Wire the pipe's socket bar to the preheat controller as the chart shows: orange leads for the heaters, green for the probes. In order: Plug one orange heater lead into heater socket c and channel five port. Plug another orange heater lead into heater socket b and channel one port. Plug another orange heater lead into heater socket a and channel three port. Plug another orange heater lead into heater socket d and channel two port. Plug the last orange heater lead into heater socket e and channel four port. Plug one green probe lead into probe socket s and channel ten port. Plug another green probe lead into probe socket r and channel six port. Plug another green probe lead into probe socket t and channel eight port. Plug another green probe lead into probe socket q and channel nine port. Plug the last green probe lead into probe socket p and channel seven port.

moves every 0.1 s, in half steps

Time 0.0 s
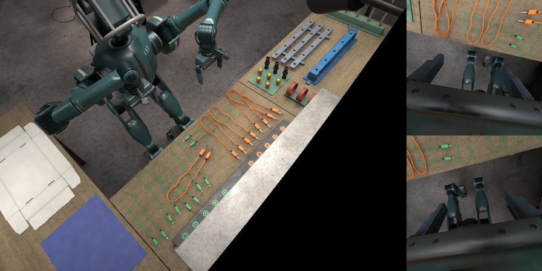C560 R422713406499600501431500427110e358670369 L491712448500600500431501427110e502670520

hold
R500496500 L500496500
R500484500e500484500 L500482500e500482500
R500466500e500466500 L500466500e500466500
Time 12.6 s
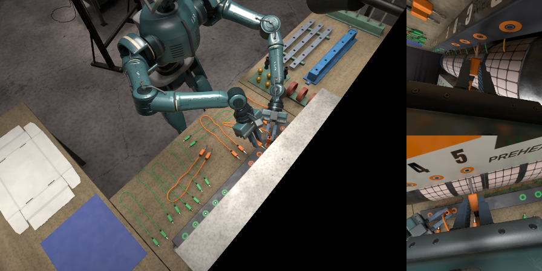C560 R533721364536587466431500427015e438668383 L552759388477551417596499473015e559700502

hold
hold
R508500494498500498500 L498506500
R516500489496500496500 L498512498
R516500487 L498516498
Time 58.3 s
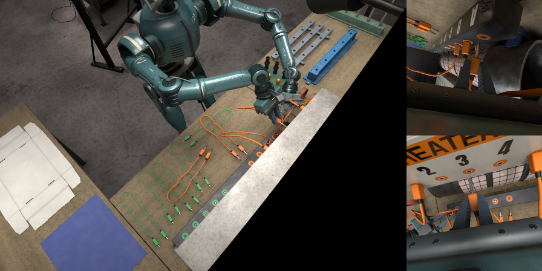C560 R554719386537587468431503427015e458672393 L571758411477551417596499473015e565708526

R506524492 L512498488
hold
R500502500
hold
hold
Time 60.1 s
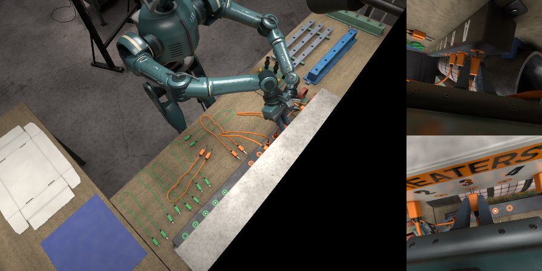C560 R560721380536586465431499428015e466675399 L572766410478551417596498473015e562714522

R539500461 L500566500510500500500
L500576500514500500500
L500574502
L500560502
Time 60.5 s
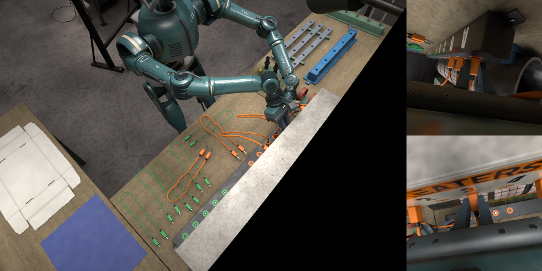C560 R562721379536586465431499428015e469676402 L572768410478552418596499474015e561715521

R527500475
R525500477 L500552502510502498500
R514500486496498492500 L500528500506502500500
R502502498498498494500 L500504500502502500500e508484504
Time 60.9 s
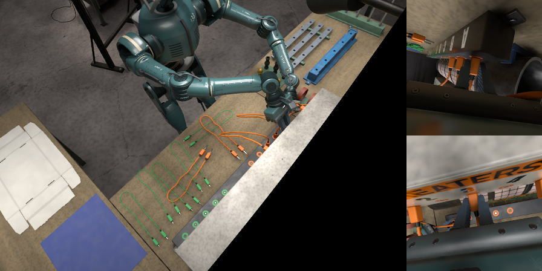C560 R562721379537586465431500427015e468676401 L572768410477552418596499473015e561715521

R500502500 L500498500e508482504
hold
L502496500
hold
hold
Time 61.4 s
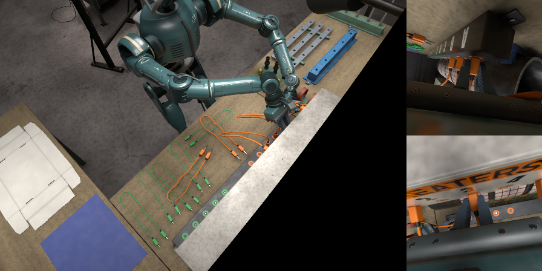C560 R562721379537586465431500427015e466675399 L572768410477552418596499473015e562714522

R510500492496500496500 L502500500
R519500485494500494500 L502504500
R525500477 L500504500502500500500
R527500473 L500504500
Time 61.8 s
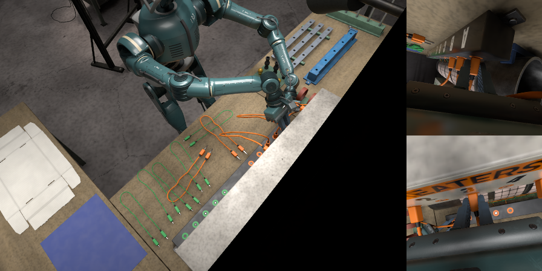C560 R562721379536586465431500428015e468676401 L572768410478552418596498473015e562714521

R529500471
R529500471492498490500
hold
R506506496500500500500 L504506498500500502500
hold
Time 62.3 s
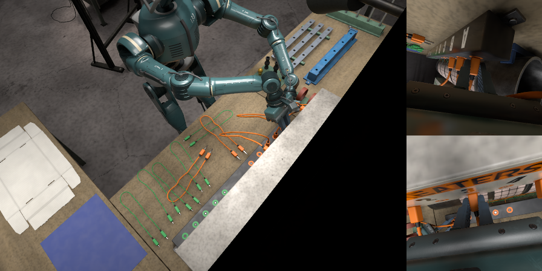C560 R562721379535587465431499428015e468676401 L572768410478552418596499473015e562714521

L506506498
hold
hold
R508508496498500496500
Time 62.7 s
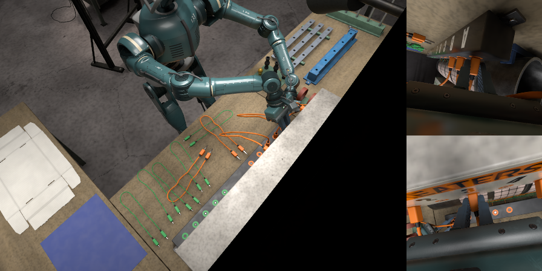C560 R562721379535587465431499428015e468675401 L572768410477552418596499473015e562714521

R508510498498498492500
R508510498498498492500
hold
hold
R516510489496500496500 L506522498504500496500
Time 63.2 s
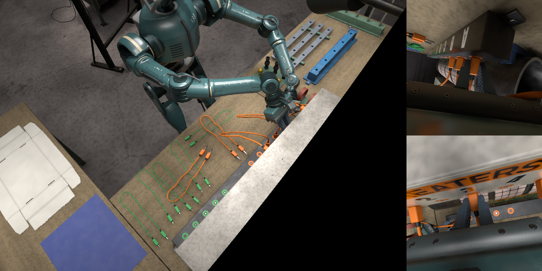C560 R562721379537586465431501427015e467675400 L572768410477552418596499473015e562714521

R523508483496500494500 L506534498506500496500
R520510487 L506526498
R514510492496500496512 L506514498502498498512
R512510492 L506512498
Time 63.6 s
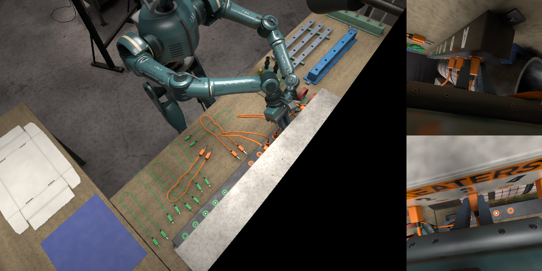C560 R562721379537586465431500428018e468676400 L572769410478553418596499473018e562714521

hold
hold
R504502502 L500500500
R494490512502498498500 L502494510500502500500
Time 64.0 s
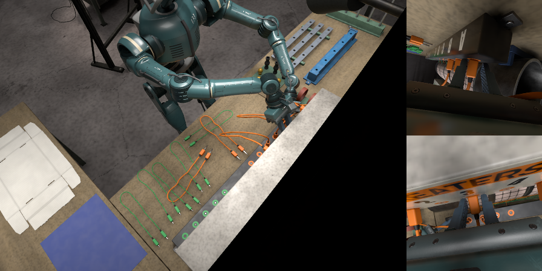C560 R563722378538585464431500428027e467676400 L573770409479553418596498473027e562714521

R477474525 L503484522
R449458542506500500500 L501472542500508492500
R426456562512502502500 L490466554503518482500
R410462575518502505500 L478464565507532468500
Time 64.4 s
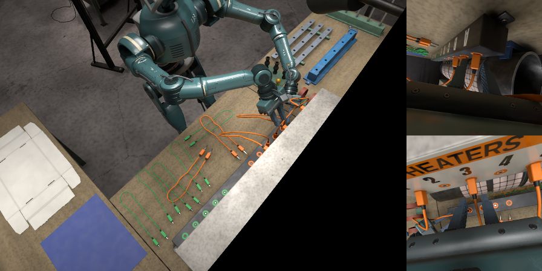C560 R554715386538587468431503427027e458670393 L572765417477555420594493467027e565709529

R399472581522502507500 L462466565509544458500
R391480585526502507500 L452470558509552454500
R387488586528502507500 L446476550509556454500
R385494586532504509500 L445482540507558456500
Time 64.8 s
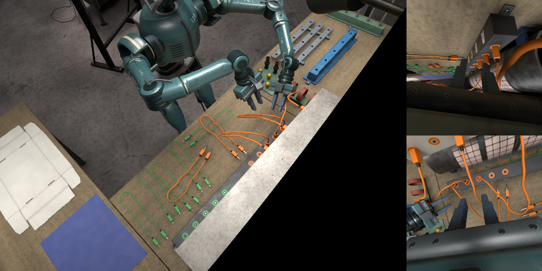C560 R532710403535592482430513430027e444667385 L563758429471569433572470437027e568698536

R385500582536504511500 L445488536505558456500e504464502
R381510580542506515500 L443490532505558458500e504464494
R384526574541506517500e431524476 L441492526505556460500e504466486
R390554562537504519500e431536478 L439498522505558458500
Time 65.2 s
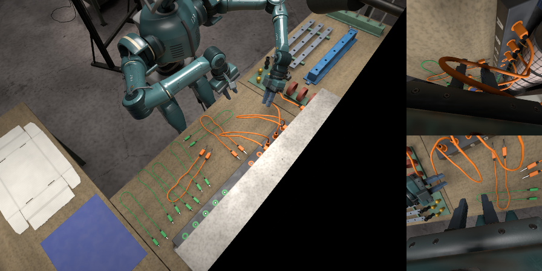C560 R508712419526596505426523437027e429670380 L552756436469580449529457414027e568691536

R407578543527502519500 L439498516503558458500
R427610518511498516500 L438506514503556456500
R452622496494496510500 L438508506503554454500
R471630477480494503500 L438514500506550450500
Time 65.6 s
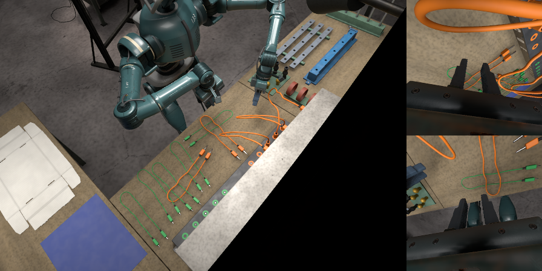C560 R493732423516598514424521439027e420680376 L539757438479590463480459411027e568686529

R485628463470496499500e498542496 L438518494506546446500
R496624446460500493500e508536498 L440524484506540442500
R508614432454502489500 L449528476504536440500
R531600417454504485500 L461534467502528442500
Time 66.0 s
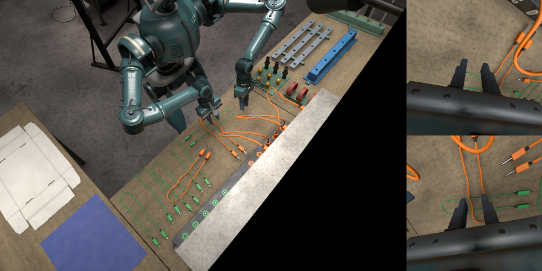C560 R492758413520597489425508434027e421689376 L527761435507595470441480422027e563680509

R551580410459504481500 L475534457500520446500
R559560416467504483500 L491536456497512456500
R558538428476502487500 L505530458495508468500
R550522446486502490500 L513522468495504482500
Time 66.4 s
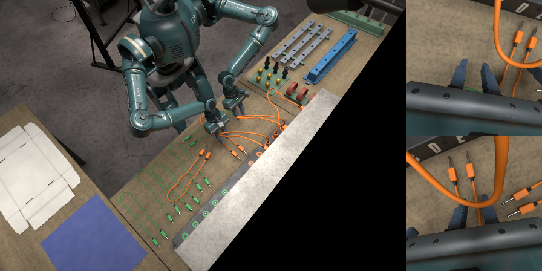C560 R501771398529590467424501435027e426696378 L525767427532589467430499429027e553682490

R537512463492500494500 L513514480496502492500
R519506481496500496500 L508506490
L502502496498500498500
L500500500
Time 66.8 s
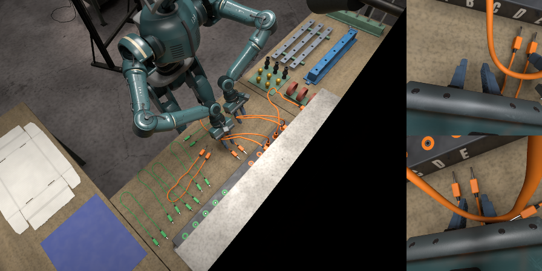C560 R508774392533587463424501435027e428698378 L527770423537586465429502430027e552684488

R500498500
hold
hold
R508506488
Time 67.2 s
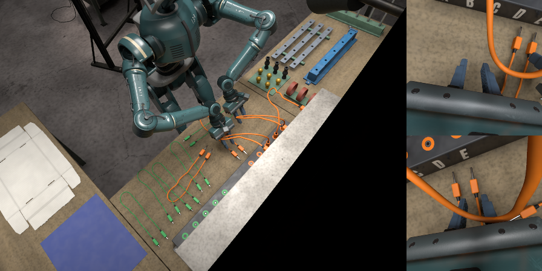C560 R508773392533587463424501435027e428698378 L527770424537586465429502430027e552684488

R517516477500502502500
R521528469
R521534471500502500500
R515536478
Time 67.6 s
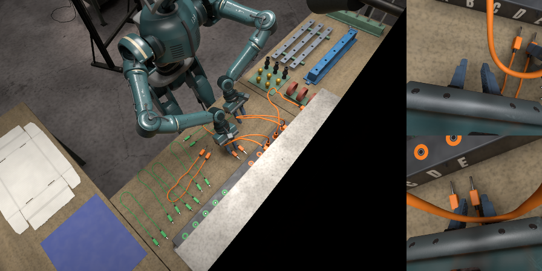C560 R512779386532587462423501436027e431700379 L527770424537586465429502430027e552684488

R510534486
R506526494
R502516498498500500473
R500508498
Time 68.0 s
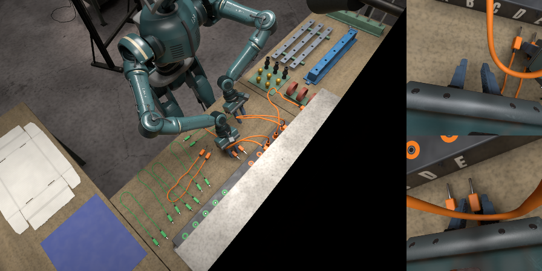C560 R513784384532587462423501436027e432703380 L527770424537586465429502430027e552684488

hold
R500504500
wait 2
R500502500
R496488504502500500500
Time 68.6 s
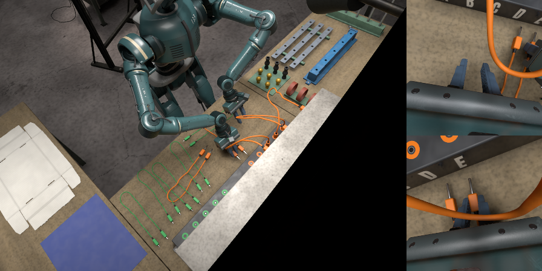C560 R513784384532587461423500436015e433703380 L527770424537586465429502430027e552684488

R488470508504498498500 L498500498
R468450511514490486500 L488500488e490496488
R450444514527482475500 L473502471500502500500e475502471
R446456504535478467500 L454508444500504500500
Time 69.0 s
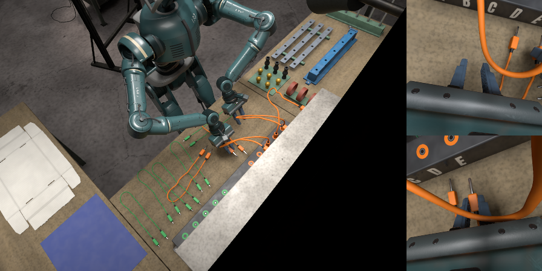C560 R507775386542587472428513432015e419698377 L525770421537586464429502430027e549684486

R456474493537476465500 L440510424500506500500
R474484487529480471500 L451508416500506500500
R484492487519488479500e454482505 L467510421500506500500
R494496494508494488500e478492503 L490510440
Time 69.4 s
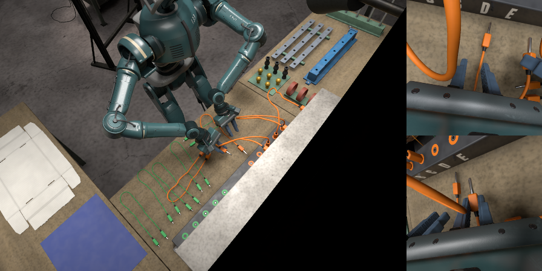C560 R501771385561579497442541429015e400695377 L515772405536586463426503433027e538689475

L505508462
L509504484
L504502496
hold
hold
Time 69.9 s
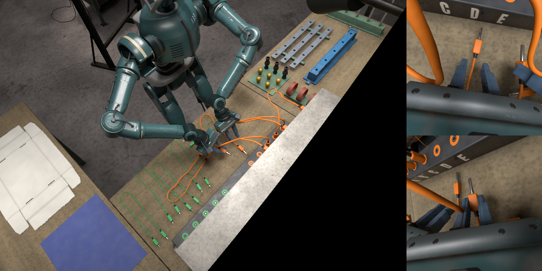C560 R500771384562578498444543429015e399695377 L516773400536586463425502434027e535690473

hold
hold
R498500500
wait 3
L510506486
L521512473500502502500
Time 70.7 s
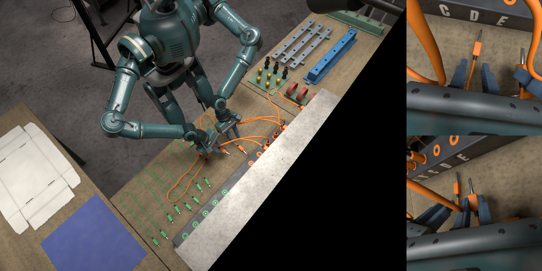C560 R500771384562578498444543429015e399695377 L517774398536586463425502434027e535691473

L527522465
L527530463
L521534473
L515534482
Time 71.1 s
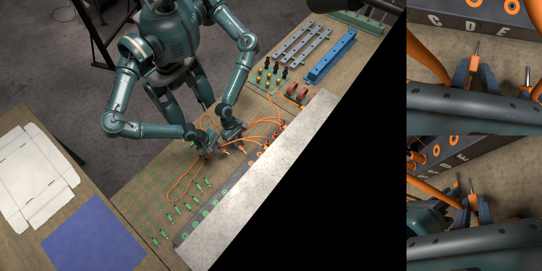C560 R500771384562578498444543429015e399695377 L522780392535586463425502434027e532696472

L508526492
L502516496500500502473
L500508498
hold
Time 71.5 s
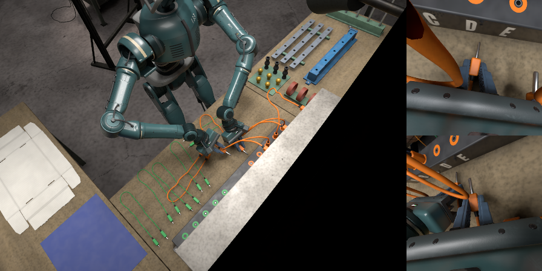C560 R500771384562578498444543429015e399695377 L523783391534586463425501434016e531699471

hold
hold
hold
R500500500502500500500 L498500500
R498498506504500500500 L494486506500500500500
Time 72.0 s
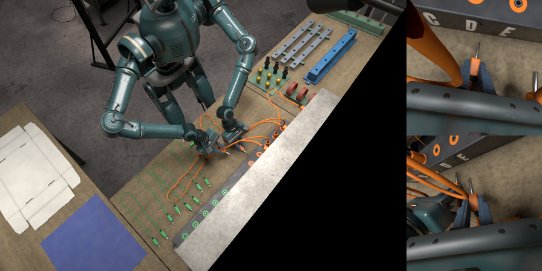C560 R500771384562578499444543430015e399695377 L523783391534586463425501434015e531699471

R496492514506502500500 L485472516500500498500
R495486524516506501500 L471460539502498500500
R497482528526510503500 L452460566506498506500
R501480528538516503500 L439462588511498516500
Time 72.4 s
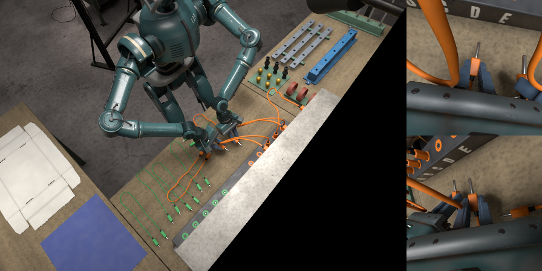C560 R499768389561579506440551439015e398694377 L515775401532588465425501434015e535693473

R505478526546520505500 L433464602517496527500
R509478522552522508500 L436452608525494537500
R511478520554524508500 L445438606530492547500
R513480518552526510500 L457422597532490551500
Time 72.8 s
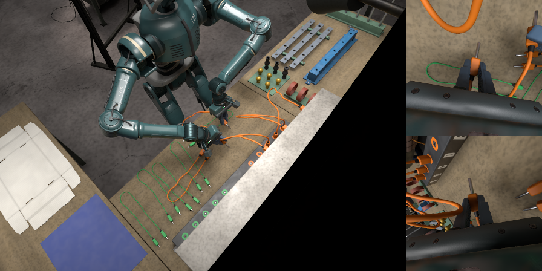C560 R501764394559577524429564472015e398693377 L503764422507598482430492429015e546686482

R515482517552528512500 L467408589530488551500
R520484513552528512500 L482394573523488543500
R520484509550530512500e514508498 L494386558511486534500
R522486505548534514500e520502497 L509380542501486524500
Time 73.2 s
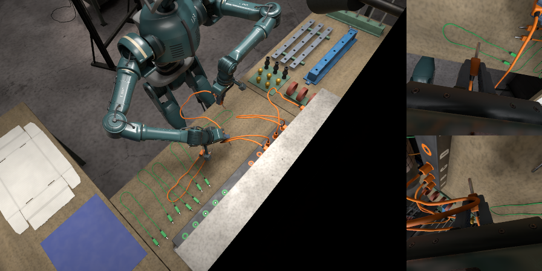C560 R505760396559571539421560511015e401695377 L499743436481598492440482422015e557680496

R526488505546536513500 L521380529491486516500
R528490501544538513500 L540382511484486505500
R530492497542540511500 L554386494478488497500e518446563
R534496493540540511500 L571402472476492489500
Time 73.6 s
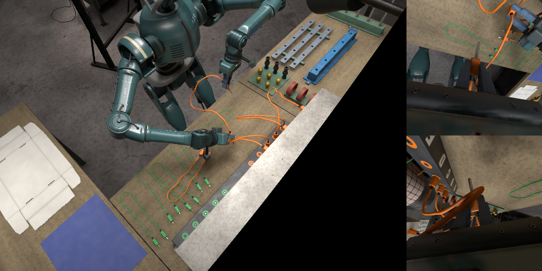C560 R511758396564564543424543549015e405696377 L508719437480595478448471420015e562671510

R538498489540542509500 L586416455475494481500
R542500487538544509500 L598436439477496475500
R543502481536546507500 L602454431481498473500
R549502478538548505500 L605470423485500469500e489484482
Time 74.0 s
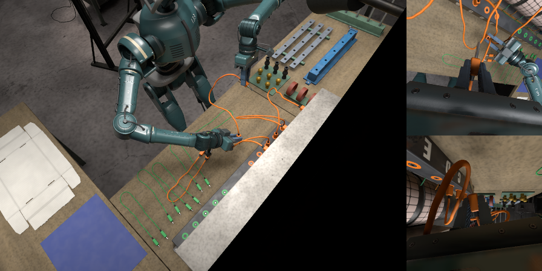C560 R519758394571558539440524576015e410697377 L526707427494593465445468423015e562665513

R555504472536546503500 L607486419487502468500e487486476
R563506466532540501500 L607500415489504464500
R567506460526532499500 L605514417493504464500
R561504458516520499500 L599532421499504464500
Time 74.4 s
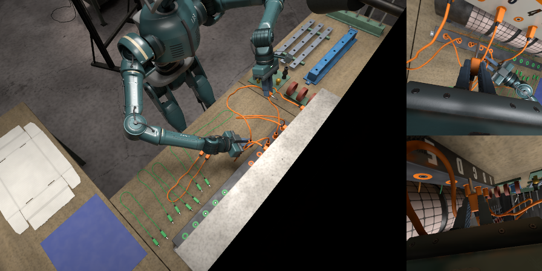C560 R533760386581551529466501594015e418701377 L550706409518589459436479426015e558664506

R551502460508510498500 L590546425505504464500
R539500465 L572558438509504468500
R531500473500502500500 L552560454509502474500
R523500481 L533552469509502482500
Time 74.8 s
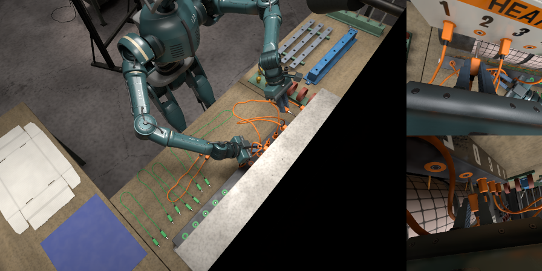C560 R541760379582550527469499595015e426705379 L565717398535586464432497427015e553669493

R514500486 L519538483508502488500
L506522492
hold
R502500500
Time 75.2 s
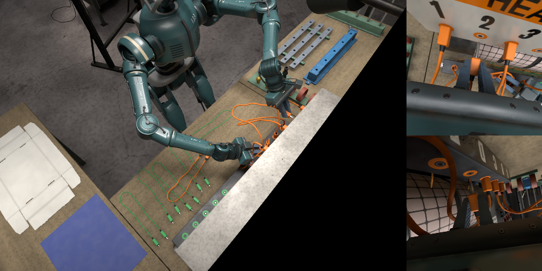C560 R542760378582550527469499595015e429706380 L566721396538586466431502427015e551671489

L500502500
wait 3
L498500500
hold
L498500500
hold
hold
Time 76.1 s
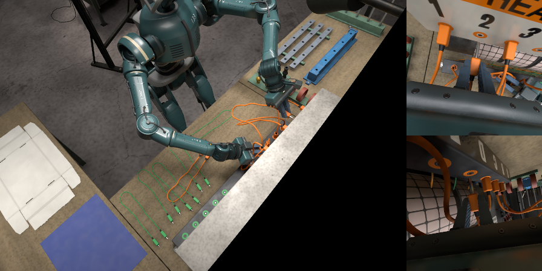C560 R542760378582550527469499595015e429706380 L566721396538586466431502427015e551671489

R496502502502500500500 L504496496498500500500
R494506504 L508492494
R496510502 L512492490
R498514500 L512496490
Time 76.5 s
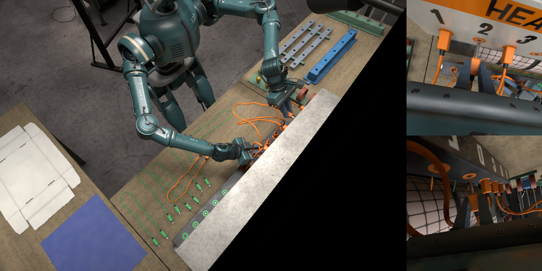C560 R541761379582550528469499595015e428706380 L567720395538586465431501427015e550671489

R500520500 L514500486
R500526502 L517500483
R500534500 L523500477498500498500
R500538498500500502500 L527498473
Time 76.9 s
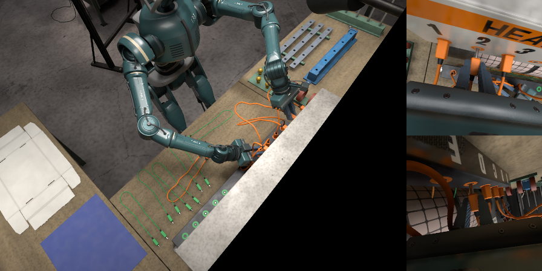C560 R541765379583549528469499595015e429709381 L571720392538586466431502427015e548672486

R500552498500498506500 L535498465494500496500
R500560498500498508500 L541498461492500494500
R500568500498500510500 L539498463
R500576500498500512500
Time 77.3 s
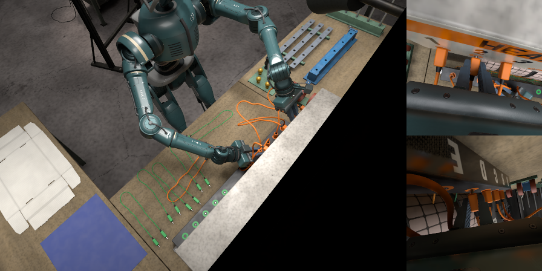C560 R541768379582550528468499595015e430712383 L573720390538587467432502427015e543675481

R500574500
hold
hold
R498554498 L523498479
R500530498500500506500 L512498488494500496500
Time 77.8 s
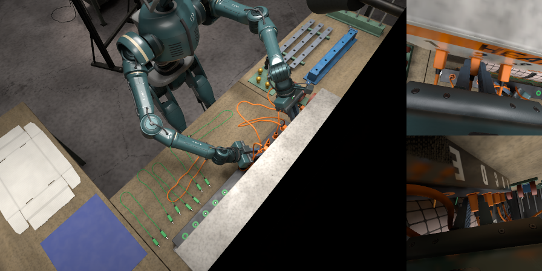C560 R541769379582550528468499595015e431713383 L574720389538586466432502427015e544675481

R500504498502500502500e496486494 L500498500
R500500498 L498498502496500498500
R500498498 L498498502
hold
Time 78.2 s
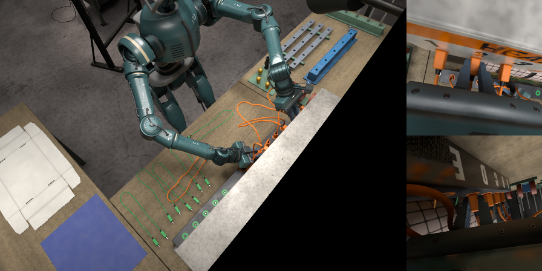C560 R541769379581551529468498595015e430711382 L574720389538586465431501427015e546674483

L498498502
R500500498 L500498500498500498500
R500516498498500502500 L506498494
R500528500498500504500 L512498488496500496500
R500520500498500502500 L508498492
